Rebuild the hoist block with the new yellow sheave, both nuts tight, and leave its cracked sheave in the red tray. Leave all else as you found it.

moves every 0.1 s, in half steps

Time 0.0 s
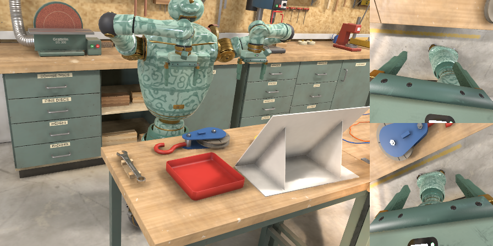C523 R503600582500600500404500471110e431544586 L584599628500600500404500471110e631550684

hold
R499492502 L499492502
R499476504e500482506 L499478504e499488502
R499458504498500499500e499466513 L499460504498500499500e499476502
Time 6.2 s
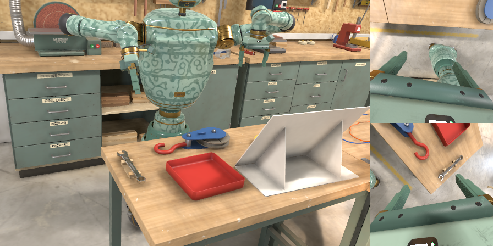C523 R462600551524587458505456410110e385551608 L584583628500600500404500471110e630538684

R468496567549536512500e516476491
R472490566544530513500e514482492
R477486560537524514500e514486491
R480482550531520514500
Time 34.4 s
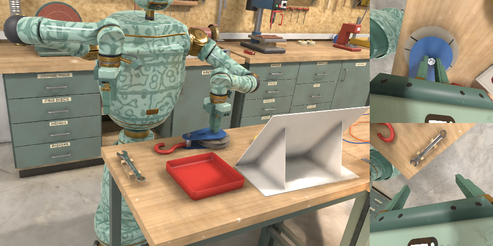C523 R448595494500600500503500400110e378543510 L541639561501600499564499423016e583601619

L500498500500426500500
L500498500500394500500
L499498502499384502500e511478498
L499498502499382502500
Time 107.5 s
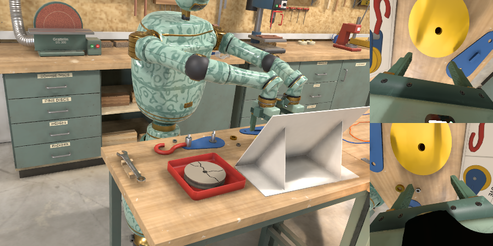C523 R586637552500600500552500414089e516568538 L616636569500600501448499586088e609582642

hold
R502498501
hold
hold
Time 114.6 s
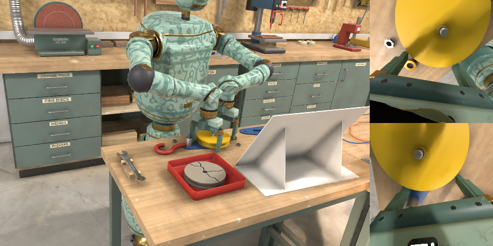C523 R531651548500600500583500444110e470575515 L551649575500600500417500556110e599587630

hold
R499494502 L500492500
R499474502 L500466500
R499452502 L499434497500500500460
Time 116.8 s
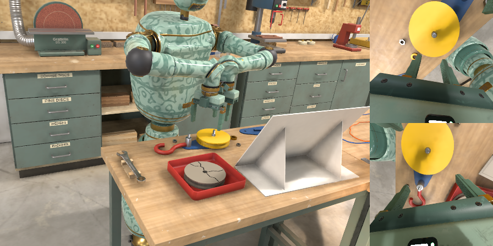C523 R530628549500600500583500444110e468561514 L547628572500600500417500556046e598571624

B494477491
B493471489
B491466487
B490462486
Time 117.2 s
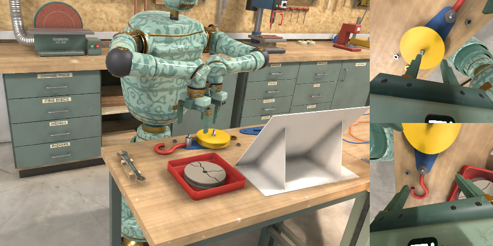C523 R514628540500600500580500441110e453561508 L532628562500600500420500559046e587571615

B489457484
B488453483
B487451482
B486449480
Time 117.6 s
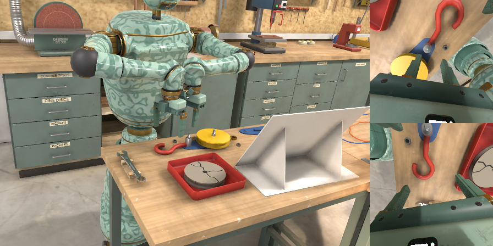C523 R491628528500600500577500437110e430561499 L510628549500600500423500563046e568571600

B486447480
B486446480
B486446480
B486446480
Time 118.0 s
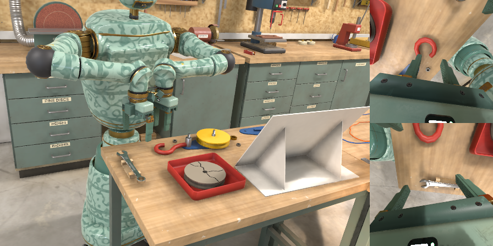C523 R464628516500600500573500432110e401561491 L484628536500600500427500568046e545571583

R499498502 L499498502 B486448480
B486450481
B487453482
B488456483
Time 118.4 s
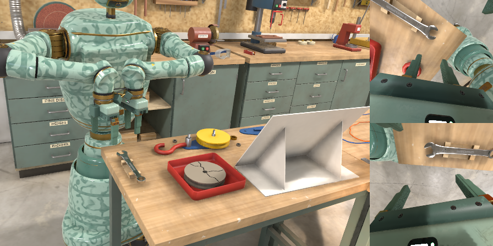C523 R438628506500600500570500428110e373561485 L459628525500600500431500572046e522571568

B490460485
B491464487
B492469489
B494475490
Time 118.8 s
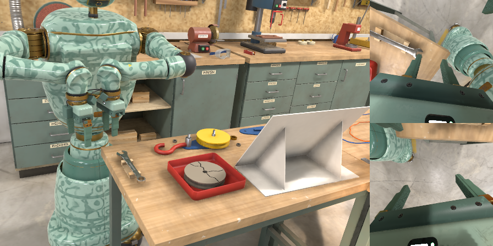C523 R420628500500600500567500426110e353561481 L442628518500600500433500574046e505571559

B495481492
B496487495
B498493498
hold
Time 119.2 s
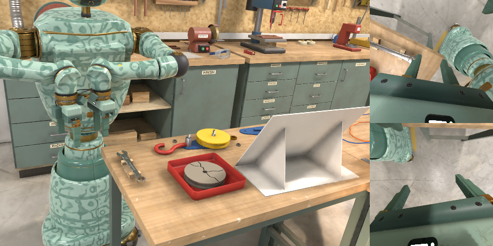C523 R413628498500600500566500425110e345561480 L436628516500600500434500575046e498571555

hold
hold
hold
L545500522500492500500
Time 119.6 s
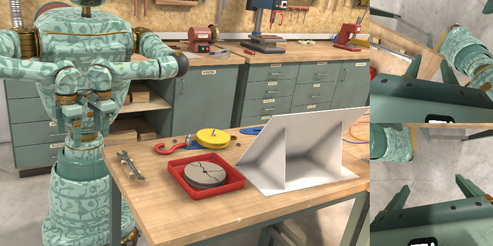C523 R414628498500600500566500425110e345561480 L436628516500600500434500575046e498571555

L591502542500484500500
L613502552500480500500
L613502552500480500500
L611502552501480498500e580504591
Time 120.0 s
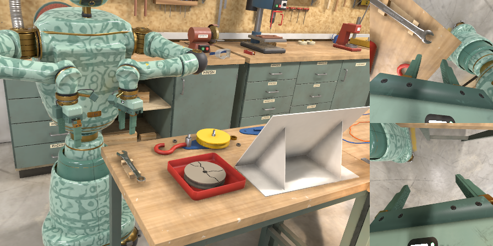C523 R414628498500600500566500425110e345561480 L460629527500600499424500565046e516570569

L611504552503480499500
L611504552502480501500
L613502552500482500500
L613502552501482498500
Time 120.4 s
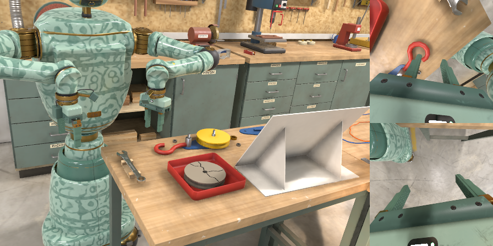C523 R414628498500600500566500425110e345561480 L483629537499600499416500554046e529571591

L611502552503480499500
L612504550503480499500
L612504550501480498500
L611502552501480498500
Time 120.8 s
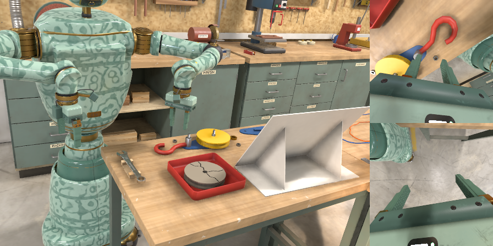C523 R414628498500600500566500425110e345561480 L507630548499600500409499541046e535570612

L611502552501480498500
L612502550501480498500
L612502550501480498500
L610502549501482498500
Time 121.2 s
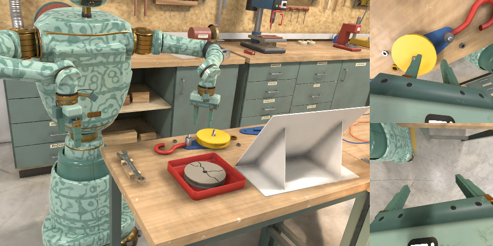C523 R414628498500600500566500425110e345561480 L528631557499600500404499529046e535569629

L610502549501482498500
L610502549501480498500
L611504552501480498500
L612504550501480498500
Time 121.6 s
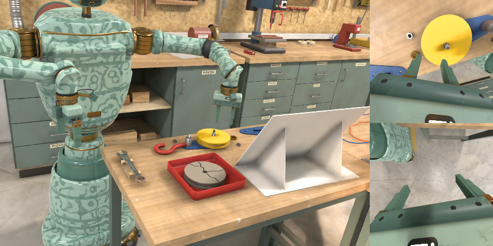C523 R414628498500600500566500425110e345561480 L554632569499600500401499514046e534569638

L602502546499482497500
L564500529499488497500
L524498511
hold
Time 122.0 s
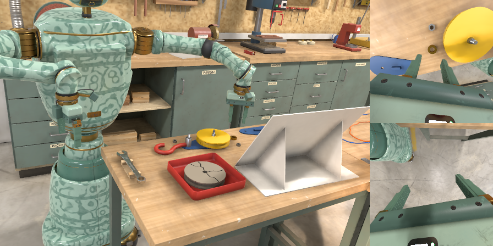C523 R414628499500600500566500425110e345561480 L565632574500600500400500507046e534569639

hold
L498500499500500500500
hold
L498518499
L498548499
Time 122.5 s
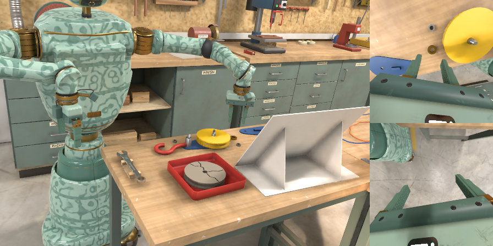C523 R414628498500600500566500425110e345561480 L565633574500600500400500507046e534569639

L497568501
L497568501
L497556501
L497544501
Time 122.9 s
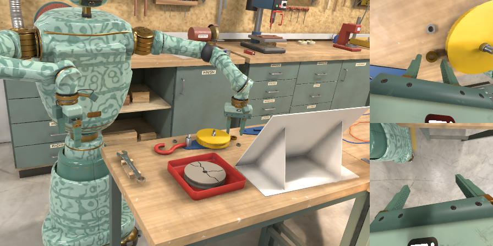C523 R414628498500600500566500425110e345561480 L565647574500600500400500506046e534573637

L498528499
L500512500
hold
hold
hold
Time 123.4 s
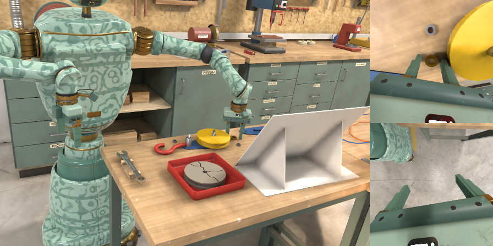C523 R414628498500600500566500425110e345561480 L565651573500600500400500507046e534575636

hold
L498498499
hold
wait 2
L497500501500500500460
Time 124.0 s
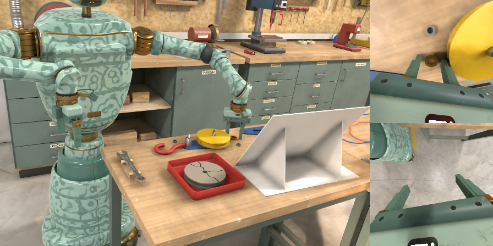C523 R414628498500600500566500425110e345561480 L565651573500600500400500507046e534575636

L497500501500500500460
L499498502500500500469
L500498500
L498482499
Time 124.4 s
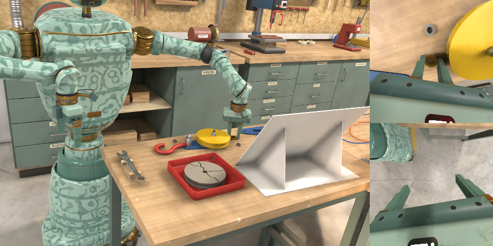C523 R414628498500600500566500425110e345561480 L565651573500600500400500507028e534575636

L495454496
L485430490
L467418479
L450428463e504476491
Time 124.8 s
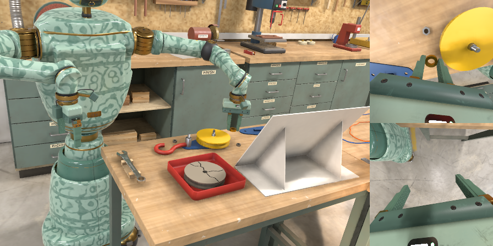C523 R414628499500600500566500425110e345561480 L561638571500600500400500507028e534571638

L431454450
L417478442
L414492439
L433498452
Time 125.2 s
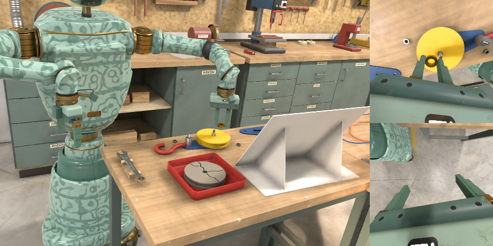C523 R414628498500600500566500425110e345561480 L545632560501600500400501507028e535570632

L466500476
hold
L499498502
hold
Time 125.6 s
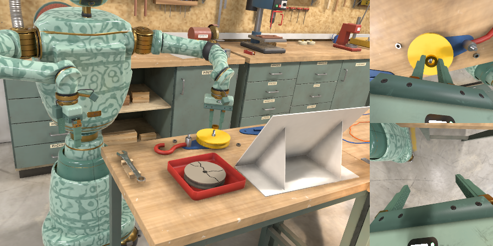C523 R414628499500600500566500425110e345561480 L541632557500600500400500507028e535570629

L499504508
L500514523
L501520526
L501516515
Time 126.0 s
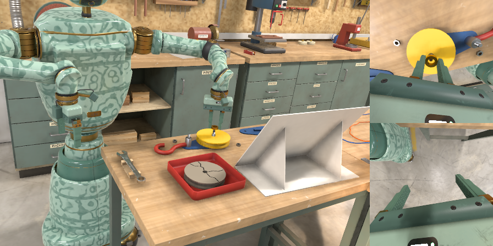C523 R414628499500600500566500425110e345561480 L541635560500600500400500507028e535570632

L500516504
L499522502
L499528502
L499528502
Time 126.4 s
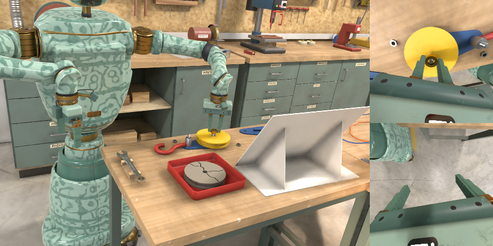C523 R414628498500600500566500425110e345561480 L541639560500600500400500507028e535572632

L498522499
L500510500
hold
hold
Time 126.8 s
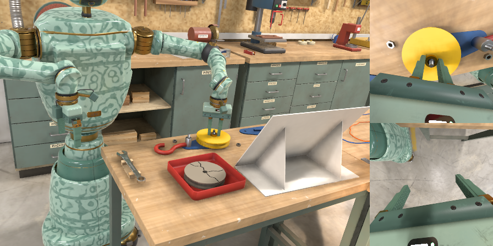C523 R414628498500600500566500425110e345561480 L541642560500600500400500507028e535573632

hold
L498502499
L498504499
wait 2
L499502502500500500518
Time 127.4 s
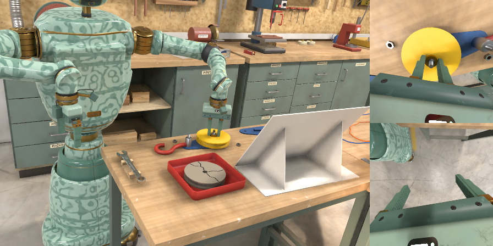C523 R414628499500600500566500425110e345561480 L541643560500600500400500507028e535573632

hold
hold
L500498500
L502482501
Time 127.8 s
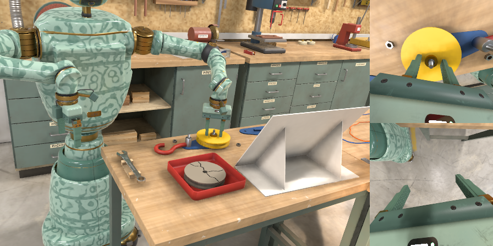C523 R414628498500600500566500425110e345561480 L541643561500600500400500507046e535573632

L504454501500496500500
L522442515500476500500
L549450534500446500500
L573470550500426500500
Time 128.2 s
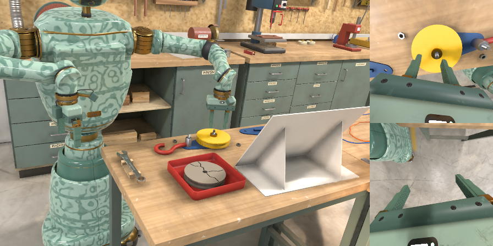C523 R414628498500600500566500425110e345561480 L546634564500600500401500488046e534570636

L583486556500418500500
L585496557500418500500
L585498558500418500500
L586500559501418498482
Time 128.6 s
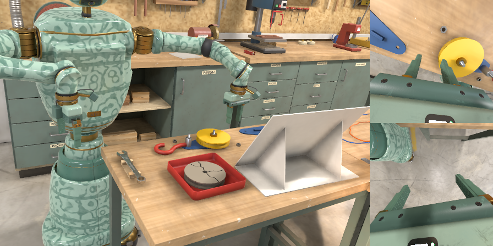C523 R414628498500600500566500425110e345561480 L564632576499600500425499434046e533568641

L586500559501418498500
L586500559501418498500
L587498557501418498500
L585498557501418498500e506496479
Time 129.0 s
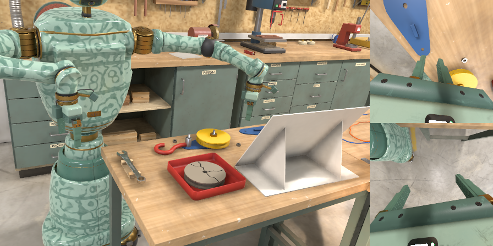C523 R414628499500600500566500425110e345561480 L583632588499600500477500403028e533568641

L585500557501418498500
L568498546501436498500
L533498521501468498500
L507498505
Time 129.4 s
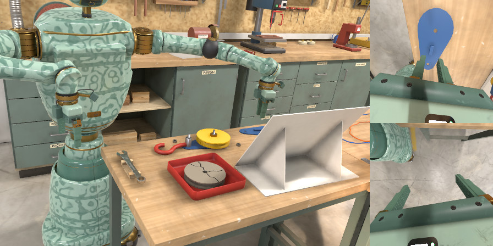C523 R414628498500600500566500425110e345561480 L596632597499600500521500402028e535568635

hold
L500500500
hold
hold
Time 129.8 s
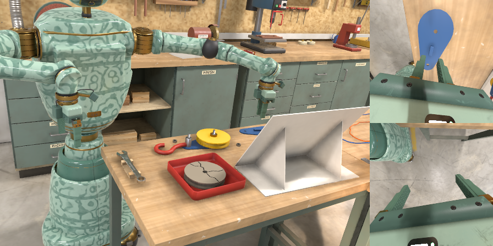C523 R414628498500600500566500425110e345561480 L596632597500600500521500402028e535568635

hold
L496530500
L494562500
L496570500
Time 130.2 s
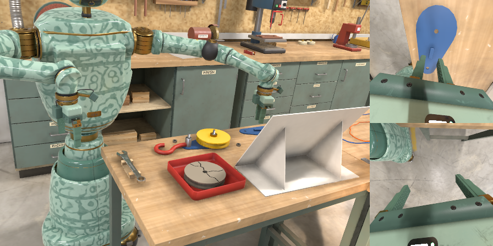C523 R414628499500600500566500425110e345561480 L595641597500600500521500402028e535570634

L497558501
L497544501
L497534501
L500520500
